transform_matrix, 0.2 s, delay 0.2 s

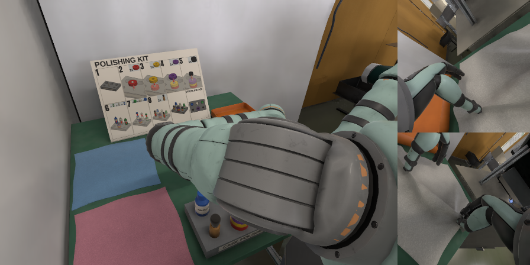R 339 -3 35, 0 0 -100, 73 -69 0, 0, tips 14 37 102, 18 50 105, 3 48 104. L 483 69 29, -1 -1 -100, -74 67 0, 76, tips 13 5 104, 18 -84 105, 3 -83 106. Base. Camera -106 303 532, 81 5 -58, 6 -100 0
right matrix: 0.688 0.725 0.002 0.339 0.725 -0.688 0.004 -0.003 0.004 -0.001 -1.000 0.035; gripper: 0.000; thumb: 0.014 0.037 0.102; index: 0.018 0.050 0.105; middle: 0.003 0.048 0.104
left matrix: -0.668 -0.744 -0.007 0.483 -0.744 0.668 -0.010 0.069 0.012 -0.002 -1.000 0.029; gripper: 0.076; thumb: 0.013 0.005 0.104; index: 0.018 -0.084 0.105; middle: 0.003 -0.083 0.106
base: 0.000 0.000 0.000

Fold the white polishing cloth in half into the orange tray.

right matrix: 0.692 0.722 0.001 0.339 0.722 -0.692 0.002 -0.003 0.002 -0.001 -1.000 0.037; thumb: 0.015 0.048 0.097; index: 0.017 0.037 0.100; middle: 0.003 0.044 0.102
left matrix: -0.668 -0.744 -0.007 0.483 -0.744 0.668 -0.010 0.069 0.012 -0.002 -1.000 0.028; index: 0.017 -0.083 0.105
